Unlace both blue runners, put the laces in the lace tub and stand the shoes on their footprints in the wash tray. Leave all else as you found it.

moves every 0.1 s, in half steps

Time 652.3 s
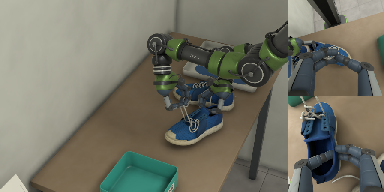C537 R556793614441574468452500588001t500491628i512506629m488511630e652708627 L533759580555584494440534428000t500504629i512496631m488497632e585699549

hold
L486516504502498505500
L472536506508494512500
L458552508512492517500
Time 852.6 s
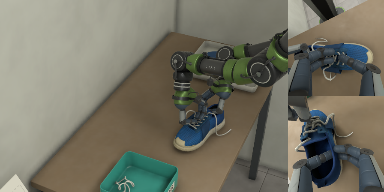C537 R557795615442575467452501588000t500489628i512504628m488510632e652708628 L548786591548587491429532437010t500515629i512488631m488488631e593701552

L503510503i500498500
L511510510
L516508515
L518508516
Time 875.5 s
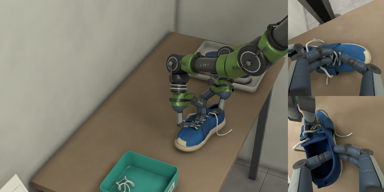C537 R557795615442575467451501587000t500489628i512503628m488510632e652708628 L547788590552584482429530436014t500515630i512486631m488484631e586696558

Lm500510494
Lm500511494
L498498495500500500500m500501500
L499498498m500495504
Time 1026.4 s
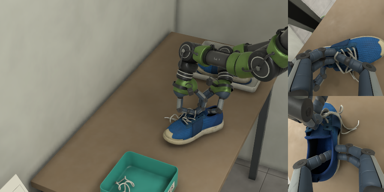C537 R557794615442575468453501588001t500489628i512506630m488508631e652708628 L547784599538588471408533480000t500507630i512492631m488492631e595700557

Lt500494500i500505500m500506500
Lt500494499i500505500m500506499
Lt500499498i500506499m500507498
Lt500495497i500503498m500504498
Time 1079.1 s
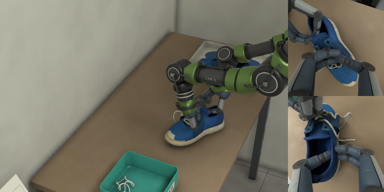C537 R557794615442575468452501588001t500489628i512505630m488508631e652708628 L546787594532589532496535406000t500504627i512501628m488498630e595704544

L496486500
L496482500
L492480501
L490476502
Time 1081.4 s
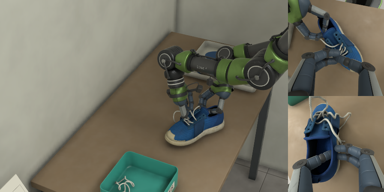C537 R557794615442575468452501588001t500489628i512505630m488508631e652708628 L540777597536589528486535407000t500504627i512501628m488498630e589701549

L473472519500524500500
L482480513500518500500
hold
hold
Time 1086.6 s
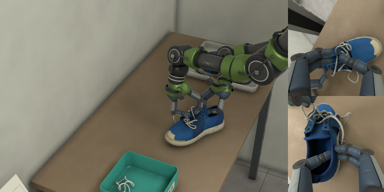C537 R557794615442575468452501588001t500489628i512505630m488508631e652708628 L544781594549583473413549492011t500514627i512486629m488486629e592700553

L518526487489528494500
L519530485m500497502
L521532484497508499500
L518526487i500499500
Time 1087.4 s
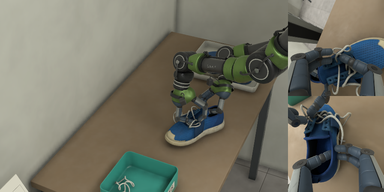C537 R557794615442575468452501588001t500489628i512505630m488508631e652708628 L548787591547580463414551501015t500517629i512484631m488485631e593700554

hold
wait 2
Lt500496501i500505500m500505500
hold
L502500499t500495500i500505500m500505500
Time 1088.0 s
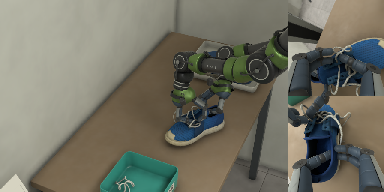C537 R557794615442575467452501588001t500489628i512505630m488508631e652708628 L548787591547580463414551501010t500514630i512487631m488487631e593700554

Lt500495500i500505500m500505500
Lt500495500i500505500m500505500
Lt500495500i500505500m500505500
Lt500495500i500505500m500505500
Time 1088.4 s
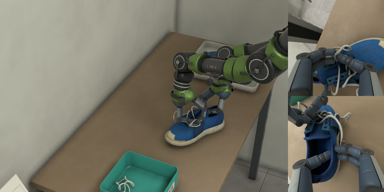C537 R557794615442575467452501588001t500489628i512505630m488508631e652708628 L548787591547580463414551501000t500509630i512492631m488492631e593700554

Lt500495500i500505500m500505500
Lt500494499i500505499m500501499
Lt500498499i500501500m500502499
Lt500493495i500504497m500507496
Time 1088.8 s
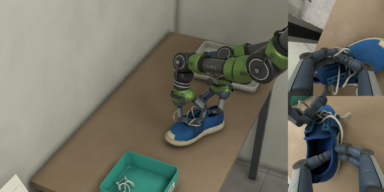C537 R557794615442575467452501588001t500489628i512505630m488508631e652708628 L548787591547580463414551501000t500506631i512496631m488492632e593700554

Lt500488491i500508495m500512494
L501498497t500484487i500512492m500515491
L499494498500498500500t500488491i500509495m500512493
L497486497503496501500t500493495i500505497m500508496
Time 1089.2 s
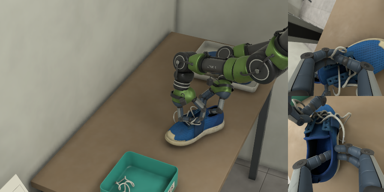C537 R557794615442575468452501588001t500489628i512505630m488508631e652708628 L548787590547580463414551501000t500503628i512499629m488496630e593700554

L495478494503494501500t500494496i500504498m500507496
L493470490503492503500
L492462488506488504500
L489452485507486506500i500505497
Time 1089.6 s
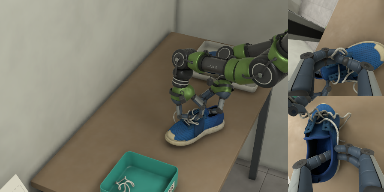C537 R557794615442575468452501588001t500489628i512505630m488508631e652708628 L546782589547582468413549498000t500503628i512498630m488496631e595702551

L487442482509482505500t500493495
L486436480510478507500
L486430478511476506500t500492495i500506497m500508496
L485428476512476508500m500508495
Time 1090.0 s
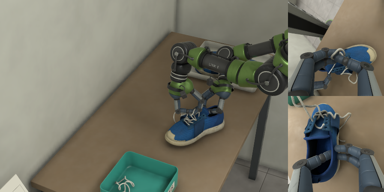C537 R557794615442575468452501588001t500489628i512505630m488508631e652708628 L544772586548585478412547490000t500503628i512498630m488496631e598705545

L484426474512476508500t500491494i500507496m500509495
L484428474512474508500t500491493
L485426476512474508500t500490493m500509494
L486438480511478506500
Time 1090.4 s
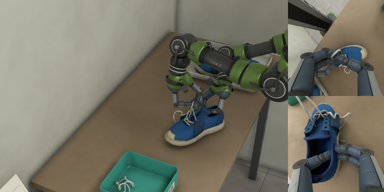C537 R557794615442575467452501588001t500489628i512505630m488508631e652708628 L542762583546588489412544482000t500503628i512499630m488496631e601707540

L492458486t500489492i500508495m500510494
L497478493
L499492498500498500500m500511493
Lt500487490i500510493m500512492
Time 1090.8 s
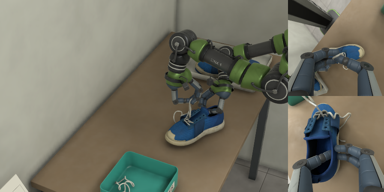C537 R557794615442575467452501588001t500489628i512505630m488508631e652708628 L540757582545589495412543478000t500503628i512499630m488496631e601707539

Lt500486489i500511493m500513492
L505500498t500486488i500511492m500513491
L532516494501494502500
L567538492504486505500
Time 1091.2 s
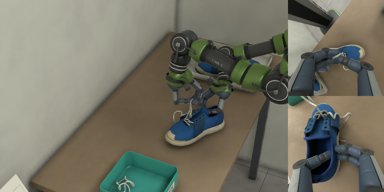C537 R557794615442575467452501588001t500489628i512505630m488508631e652708628 L542758581545589496413543477000t500502627i512499629m488496630e602707538

L594556490507480506500t500486489i500511493m500513492
L608566491507476506500
L606572496507476506500
L602580502509476505500
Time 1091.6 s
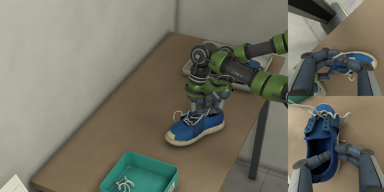C537 R557794615442575467452501588001t500489628i512505630m488508631e652708628 L559769580542591505415541468000t500502627i512499629m488497630e615710530

L593586511509476505500
L587592518509474505500
L581598525509474505500
L576596527510474507500
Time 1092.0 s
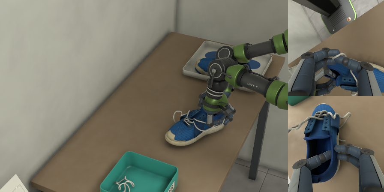C537 R557794615442575467452501588001t500489628i512505630m488508631e651708628 L572784584538591514419540458000t500502627i512499629m488497630e624711523

L557574520
L534542511503490503500
hold
hold
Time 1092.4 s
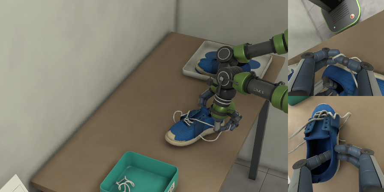C537 R557794615442575467452501588001t500489628i512505630m488508631e651708628 L577791586535592518421540454000t500502627i512499629m488497630e626711520

hold
hold
hold
hold
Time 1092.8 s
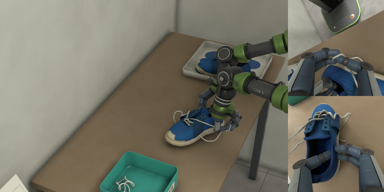C537 R557794615442575467452501588001t500489628i512505630m488508631e651708628 L577791586535592518421540454000t500502627i512499629m488497630e626711520

Lt500488490i500509494m500512493
L502500499t500498496i500499498m500502497
Lt500513501i500489500m500489500
Lt500518502i500477502m500483501
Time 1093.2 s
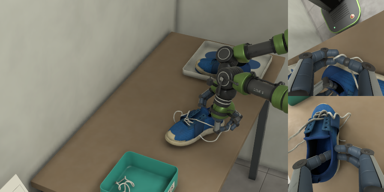C537 R557794615442575467452501588001t500489628i512505630m488508631e651708628 L578791586535592518421540454000t500507627i512495628m488493629e626711520

Lt500524503i500479502m500482501
Lt500519502i500484502m500483501
Lt500509500m500491500
Lt500502500
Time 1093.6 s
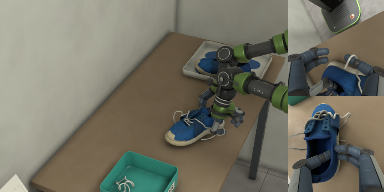C537 R557794615442575467452501588001t500489628i512505630m488508631e651708628 L578791586535592518421540454035t500528629i512476631m488475630e626711520

Lt500498500m500499500
L501498502
L502492504
L502478505
L494464505
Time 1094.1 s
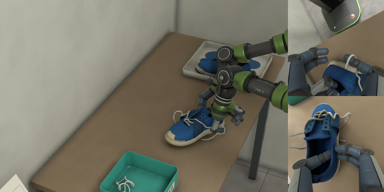C537 R557794615442575467452501588001t500489628i512505630m488508631e651708628 L578789586535592518421540454034t500526629i512475631m488475630e626711520

L473452508
L446448511502500499500
L417452520
L395460525503500497500
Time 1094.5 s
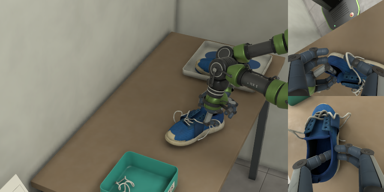C537 R557794615442575467452501588001t500489628i512505630m488508631e651708628 L571782588535592519421540454034t500526629i512475631m488475630e623711523

L380472530
L372480532503500497500
L369488531501500497500
L367490531501500497500
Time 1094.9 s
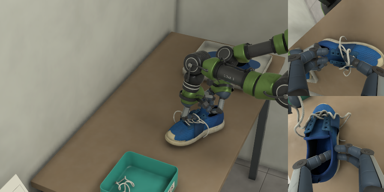C537 R557794615442575467452501588001t500489628i512505630m488508631e651708628 L551779593538590520422543455034t500526629i512475631m488475630e609709535

L369492531501500497500
L382494529
L419496519
L457496511
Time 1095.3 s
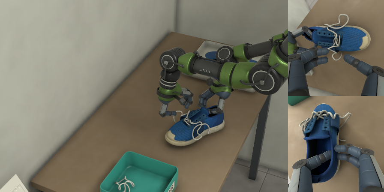C537 R557794615442575467452501588001t500489628i512505630m488508631e652708628 L532778598539590521422544455034t500526629i512475631m488475630e593703545

hold
L498498501
hold
hold
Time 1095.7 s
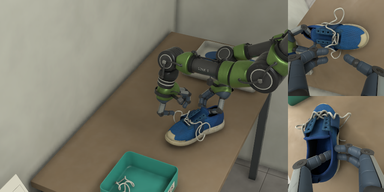C537 R557794615442575467452501588001t500489628i512505630m488508631e652708628 L530778598539590521422544455034t500526629i512475631m488475630e591702546

hold
hold
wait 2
L505504502508512499500t500496500i500504500m500504500
L509508505514526498500t500488500i500512500m500512500
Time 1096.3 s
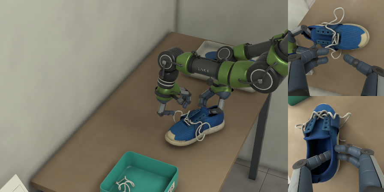C537 R557794615442575467452501588001t500489628i512505630m488508631e652708628 L530778598540589521421545458031t500524629i512477631m488476630e591702546

L514512507518536496500
L515514509521540497500t500496498i500504498m500503499
L515514509521542497500t500498500i500503499m500502500
L516514510523542496500t500496498i500503498m500502499
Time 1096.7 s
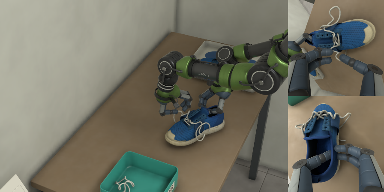C537 R557794615442575467452501588001t500489628i512505630m488508631e652708628 L533780600546586521415550482015t500516629i512485630m488484630e592703544

L518514510523542496500t500490495i500508497m500508497
L516514510523542496500t500499500i500501500m500501500
L515514509522542499500t500495498i500504499m500505499
L515516509521538497500t500504503i500497502m500499502
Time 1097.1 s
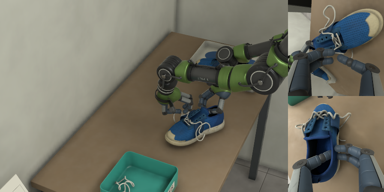C537 R557794615442575467452501588001t500489628i512505630m488508631e652708628 L535783601553583520415552508005t500511627i512489629m488488629e591703544

L519520509517530499500t500503503i500498502
L521524508513522499500t500504503
L524528509
L524530509
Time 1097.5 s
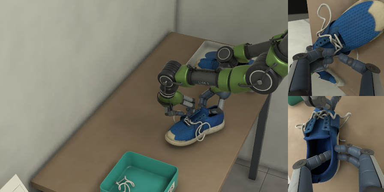C537 R557794615442575467452501588001t500489628i512505630m488508631e652708628 L539787603556581519417552521010t500514630i512487631m488488630e590702544

L519522507
hold
L504506500500500500500
L504504500
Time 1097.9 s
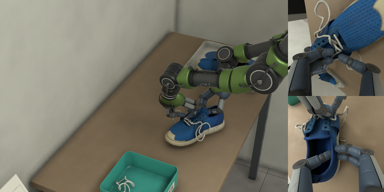C537 R557794615442575467452501588001t500489628i512505630m488508631e652708628 L540789603556581519417552522009t500513629i512487631m488487630e591702545

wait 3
Lt500496501i500505500m500505500
hold
Li500505500
Lt500496501i500505500m500505500
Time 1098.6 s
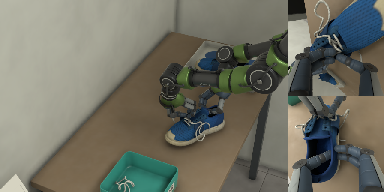C537 R557794615442575467452501588001t500489628i512505630m488508631e652708628 L540789603556581519417552522001t500509629i512491631m488492630e590702545

Lt500496501i500505500m500505500
Lt500501500i500505500m500505500
Li500505500m500505500
Li500506499m500505500
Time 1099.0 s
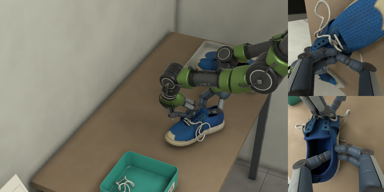C537 R557794615442575467452501588001t500489628i512505630m488508631e652708628 L540789603556581519417552522000t500509630i512494631m488497631e590702545

Lt500499500i500501500m500500499
Lt500492496i500505497m500503497
Lt500486491i500509494m500507494
Lt500483487i500513491m500511492
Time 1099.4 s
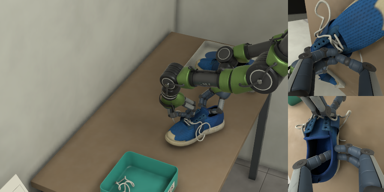C537 R557794615442575467452501588001t500489628i512505630m488508631e652708628 L540789603556581519417552522000t500505628i512496630m488499629e590702545

Lt500486489i500512492
Lt500488491i500512493m500510494
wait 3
L499496498
hold
hold
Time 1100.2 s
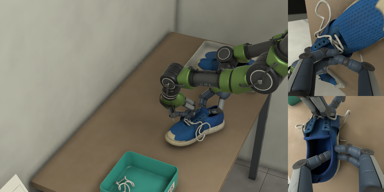C537 R557794615442575467452501588001t500489628i512505630m488508631e652708628 L540789603556581519417552522000t500503626i512497629m488500628e591702545

L500496500
L503496503
L509494505
L514492507
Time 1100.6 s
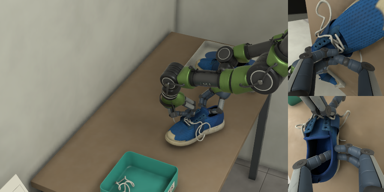C537 R557794615442575467452501588001t500489628i512505630m488508631e652708628 L540788603556581519417552522000t500503626i512497630m488500628e591703545

L517492508
L519490509
L520490511
L522492510
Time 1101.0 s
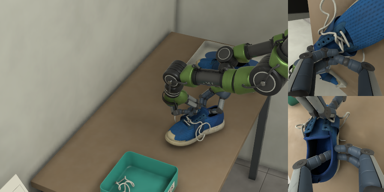C537 R557794615442575467452501588001t500489628i512505630m488508631e652708628 L543787605556581519417552522000t500503626i512497630m488500628e593704544

L519494509
L519498507
L513498505
hold
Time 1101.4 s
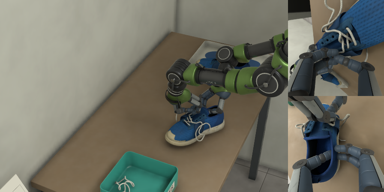C537 R557794615442575467452501588001t500489628i512505630m488508631e652708628 L546786606556581519417552522000t500503626i512497630m488500628e596704543

L505498502
hold
hold
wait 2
L504498500t500496496i500504496m500501498
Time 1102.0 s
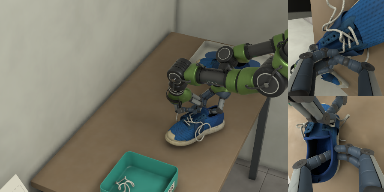C537 R557794615442575467452501588001t500489628i512505630m488508631e652708628 L547786606556581519417552522000t500503626i512497630m488500628e596705543

L507496501t500511501i500489500m500488501
L509494500t500519503i500483501m500477502
L503482497t500519503i500483501m500480502
L494470492t500515503i500484502m500483502
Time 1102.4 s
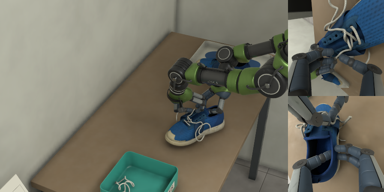C537 R557794615442575467452501588001t500489628i512505630m488508631e652708628 L547785606556581519417552522011t500515628i512487630m488487629e597705543

L483462488498498501500t500508501i500491501
L476460487496492500500
L470466487492482501500
L467476486486474502500
